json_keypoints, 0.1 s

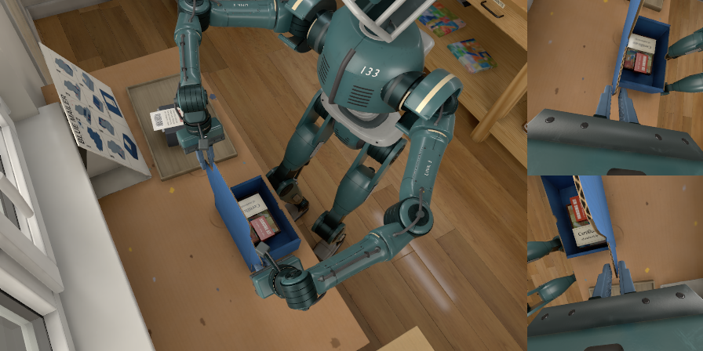R 509 -117 196, 6 26 -96, 97 -26 -1, 14. L 591 192 173, -14 -57 -81, -97 25 0, 14. Base. Camera 880 406 1156, -40 -35 -85, -72 69 6
{"right": {"points": [501.6, -148.2, 311.4, 492.5, -112.9, 195.8, 525.0, -121.6, 195.5]}, "left": {"points": [608.6, 260.5, 270.5, 575.0, 196.7, 173.1, 607.6, 188.2, 173.2]}, "base": [0.0, 0.0, 0.000]}

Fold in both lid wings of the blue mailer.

{"right": {"points": [502.2, -145.0, 299.5, 499.8, -111.5, 183.9, 519.1, -116.7, 183.7]}, "left": {"points": [605.4, 251.8, 257.2, 578.7, 186.2, 159.9, 598.1, 181.2, 160.0]}, "base": [0.1, -0.1, 0.000]}
